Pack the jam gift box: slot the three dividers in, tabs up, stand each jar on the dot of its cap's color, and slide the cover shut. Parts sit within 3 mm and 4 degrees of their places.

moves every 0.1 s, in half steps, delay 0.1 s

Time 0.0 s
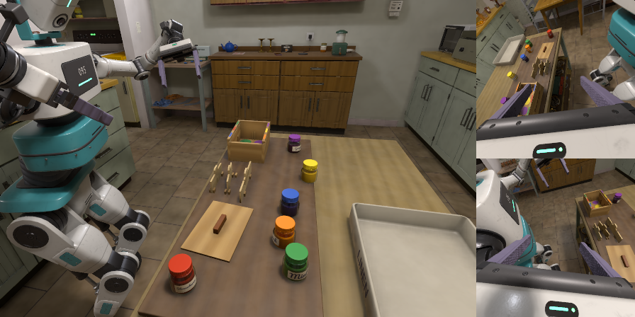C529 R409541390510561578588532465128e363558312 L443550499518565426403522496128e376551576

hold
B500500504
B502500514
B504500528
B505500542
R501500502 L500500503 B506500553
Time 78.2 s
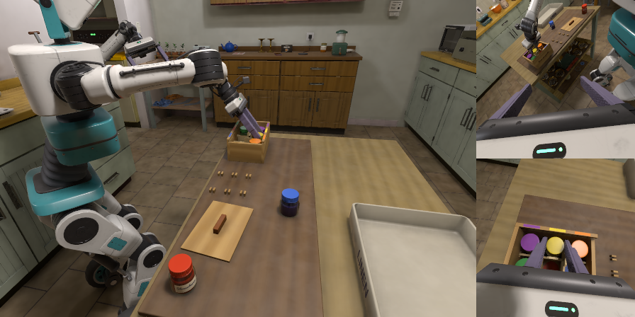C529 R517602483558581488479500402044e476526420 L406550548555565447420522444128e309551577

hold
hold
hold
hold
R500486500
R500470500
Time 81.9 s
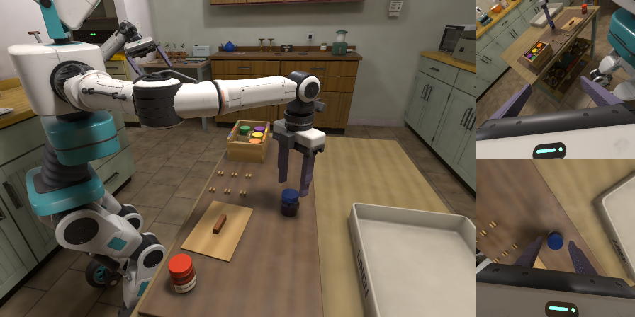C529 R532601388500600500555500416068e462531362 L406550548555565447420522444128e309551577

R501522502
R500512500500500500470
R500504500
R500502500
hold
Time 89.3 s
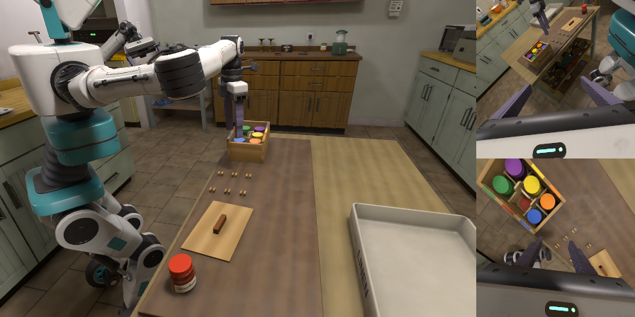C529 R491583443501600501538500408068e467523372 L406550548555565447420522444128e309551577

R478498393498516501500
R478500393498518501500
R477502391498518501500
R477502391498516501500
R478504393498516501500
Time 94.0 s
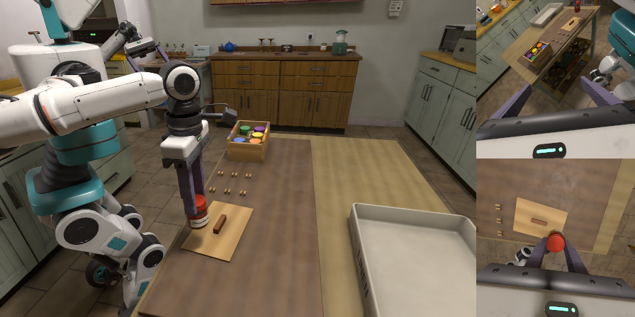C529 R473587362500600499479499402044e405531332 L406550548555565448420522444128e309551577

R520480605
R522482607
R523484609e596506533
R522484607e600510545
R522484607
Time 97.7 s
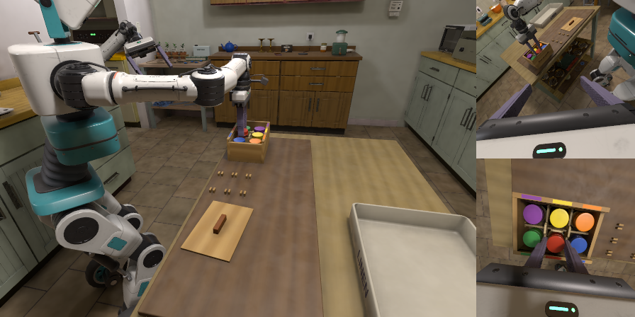C529 R500603487500600500479500402044e477538416 L406550548555565447420522444128e308550577

R500510500
R500502500
hold
hold
R500500500500500500510
R500500500500500500504
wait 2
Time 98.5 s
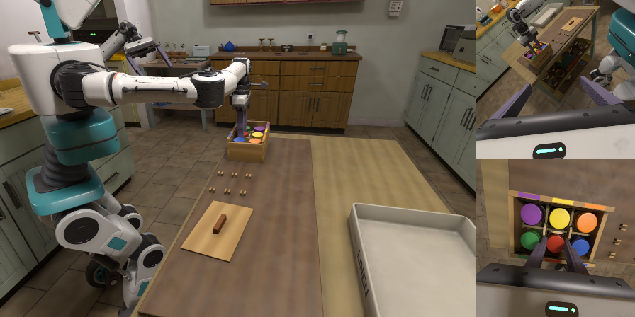C529 R500604487500600500479500402044e477539416 L406550548555565447420522444128e308550577

hold
hold
hold
R500486500
R500470500
R500448500
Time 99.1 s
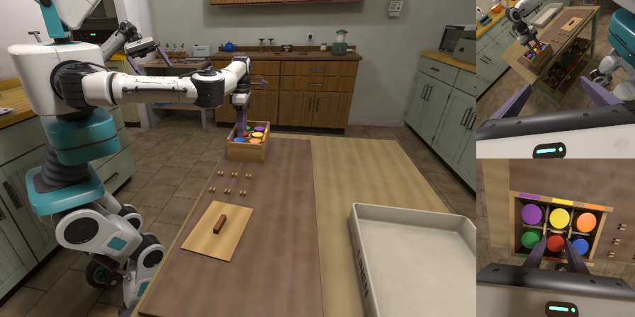C529 R500601487500600500479500402048e477537416 L406550548555565447420522444128e308550577

R500434493500498500488
R496434465504486495500
R492446433506472488500
R489466407506466488500
R488484399507464490500
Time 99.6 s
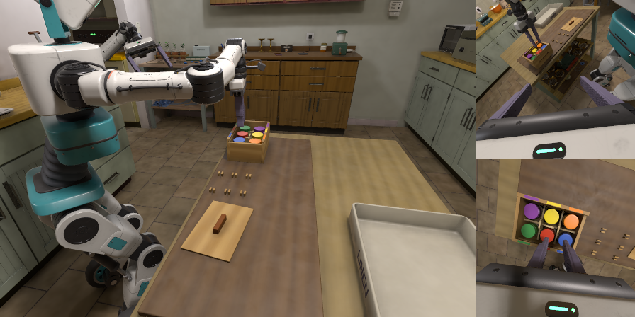C529 R498587477506600504493504400036e477532406 L406550548555565447420522444128e308550577

R487496394507464490500
R486502393506464488500
R486504393506464488500
R487508394506464488500
R485510395506464488500
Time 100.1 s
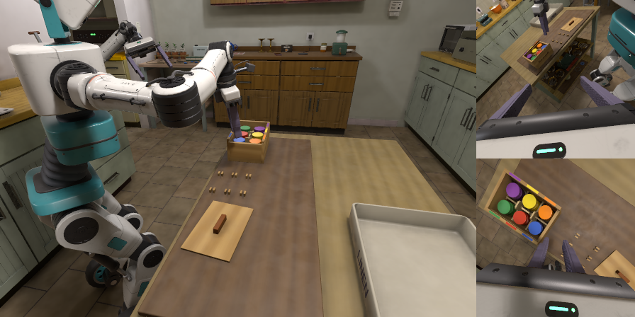C529 R495586448516598514527509404036e468533371 L406550548555565447420522444128e308550577

R485510395507464490500
R485512395507464490500
R487514397506464488500e383496413
R487516397506464488500e377504428
R485518395506464488500e376506444
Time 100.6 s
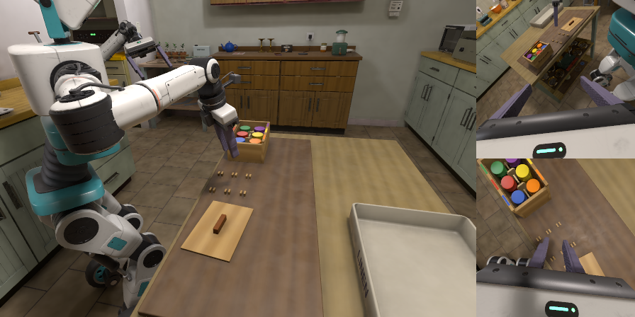C529 R490590417521594528562510422036e432532338 L406551548555565447420522444128e308550577

R485520395506464488500e379506457
R485520398507464487500e387508471
R485522398507464487500e402518484
R485526398505462486500e421526492
R485530398505462486500e435530497
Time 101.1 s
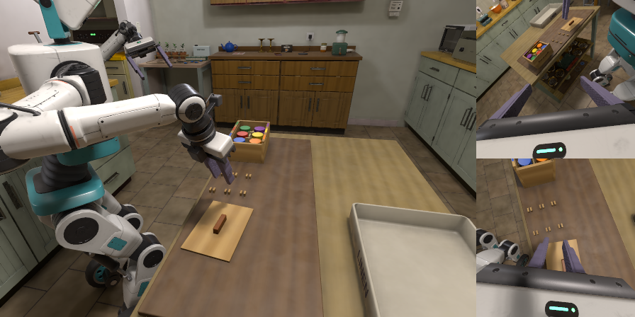C529 R485595389520589541585505447036e403537331 L406550548555565447420522444128e308550577

R485534405506466488500e456530501
R488536429504474492500
R495534454501484494500
R498524474
R499510488
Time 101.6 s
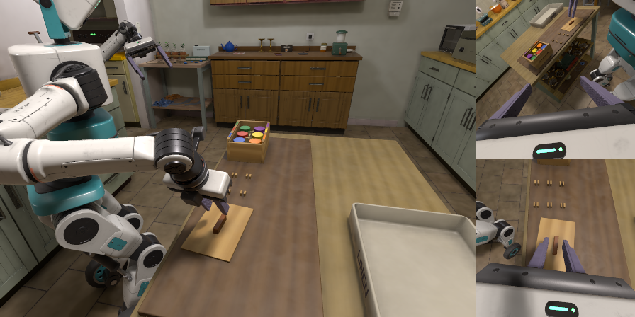C529 R482604372518586549594500465036e396542332 L406550548555565447420522444128e308550577

hold
hold
hold
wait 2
R504524505500498500500
R507546510
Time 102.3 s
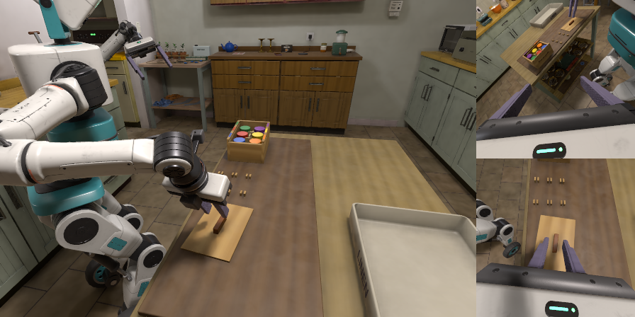C529 R482604372518586548594500465036e396542332 L406550548555565447420522444128e308550577

R507550512
R504540509e507518502
R502526506e504514502
R501514502500500500472
hold
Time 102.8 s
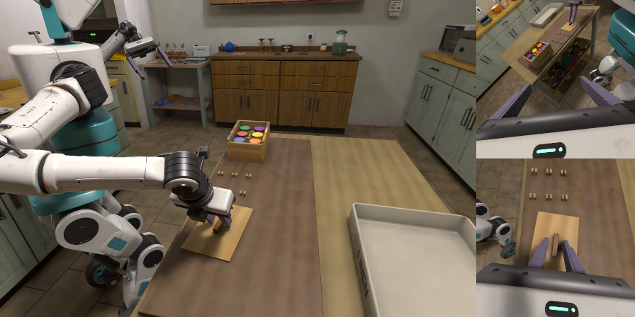C529 R484615375518586548594500466036e398545332 L406550548555565447420522444128e308550577

R500502500
hold
hold
hold
R500480500500500500495
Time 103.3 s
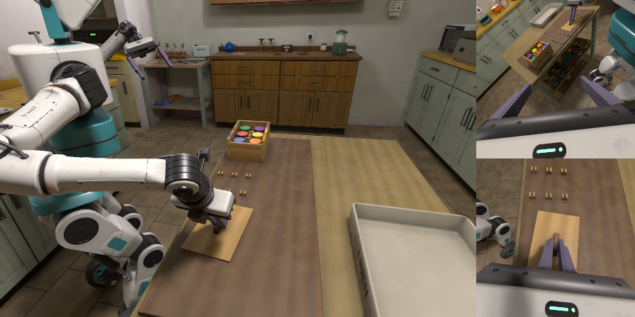C529 R484616375517586548594500466012e399545332 L406550548555565447420522444128e308550577

R500456503
R503438520500498500500
R507430542500496500500e517488499
R514438567500494500500 Le504506499
R518454582500494500500
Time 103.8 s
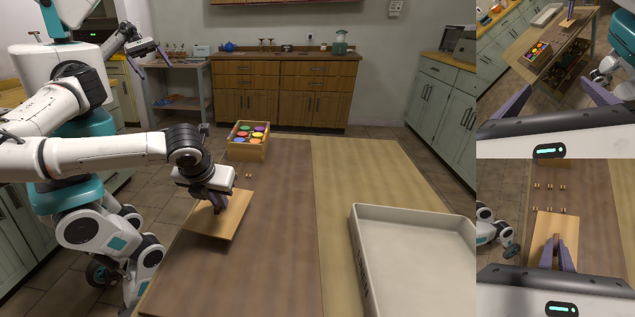C529 R486600383516586548595500468012e402542332 L406550548555565448420522444128e309551577

R517468591500494500500
R519474594502494499500
R519480594502494499500
R519486597503494500500
R519492597502494499500e574496521
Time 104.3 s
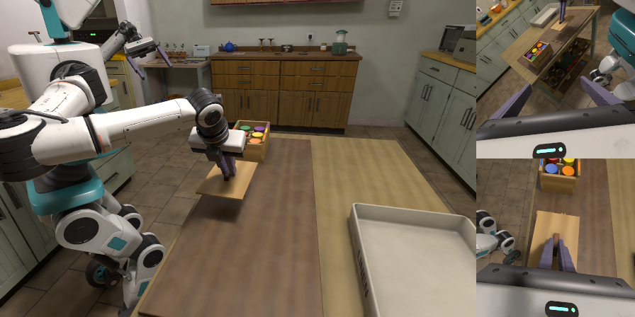C529 R491594408513586549596500474012e419538334 L406550548555565448420522444128e309551577

R519496597500494500500
R519500597500494500500
R518504589502496499500
R514508570502498499500
R509510548502498499500
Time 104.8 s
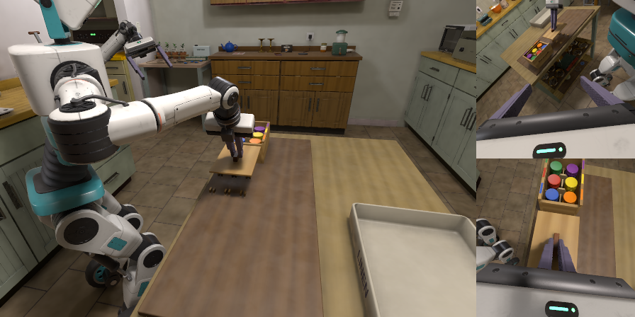C529 R496595433511586550598500478012e439535342 L406550548555565448420522444128e309551577

R505506526
R503502510
hold
R500500500
hold
R500500500
hold
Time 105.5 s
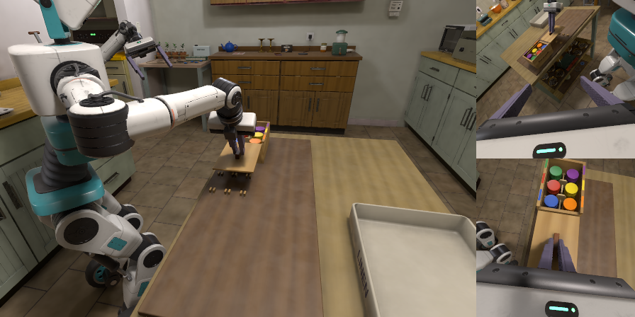C529 R497595436511586550598500479012e442535344 L406550548555565447420522444128e309551577

hold
R501500504
R502500509
R503502510
R504500512
R503500513
R503500510
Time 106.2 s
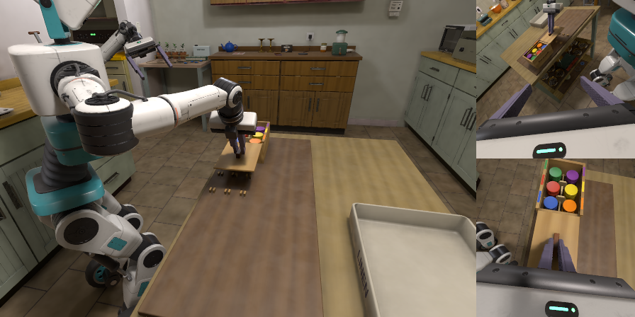C529 R498596439511586550598500479012e444535345 L406550548555565447420522444128e309551577

R502500506
hold
hold
hold
R503500523
R508500547
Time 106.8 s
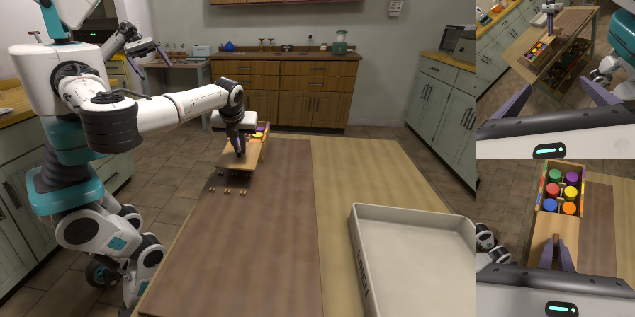C529 R498596440511586550598500479012e447535347 L406550548555565447420522444128e309551577

R514500565498500501500
R516500573
R514500577
R514500577
R516500576e545492562
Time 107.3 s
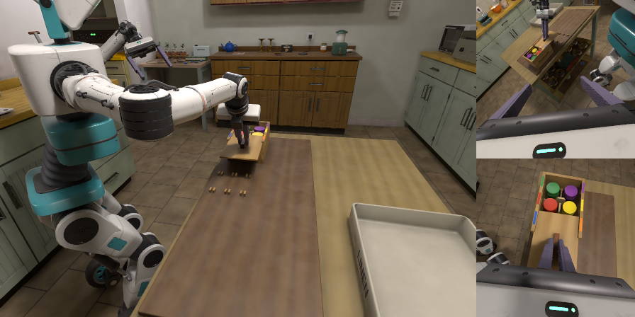C529 R502596459510586550598500479012e461534361 L406550548555565448420522444128e309551577

R517502578e541488564 Le497498500
R517502578
R514500575
R512500561
R508502547
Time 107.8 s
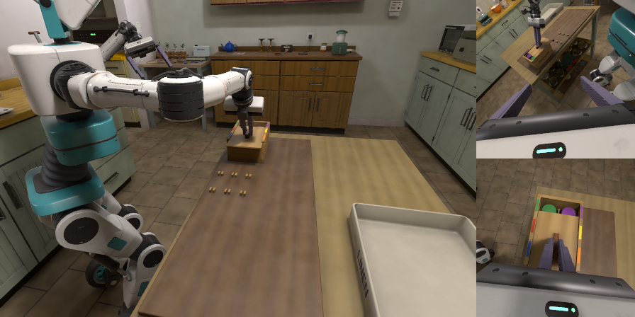C529 R506596480511586550598500479012e471532378 L406550548555565448420522444128e309551577

R506500531
R505500519
hold
hold
hold
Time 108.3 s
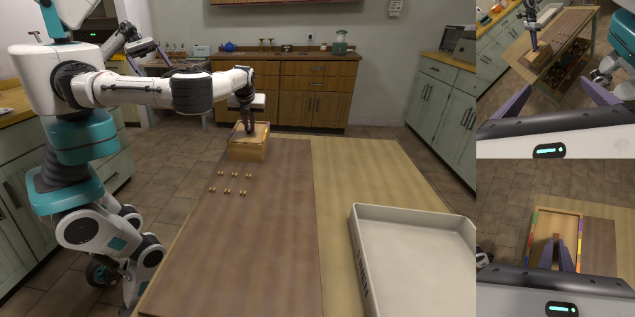C529 R508596486511586550598500479012e473532383 L406550548555565447420522444128e309551577

R501500502500500500513
hold
hold
hold
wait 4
R499476498
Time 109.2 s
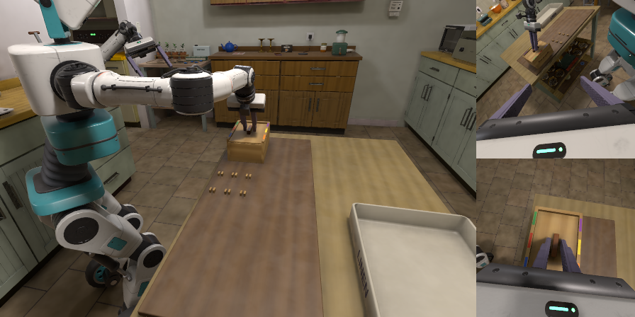C529 R508596486511586550598500479025e473532383 L406550548555565447420522444128e309551577

R498448494
R497422482
R495410471
R494408462
R492412460
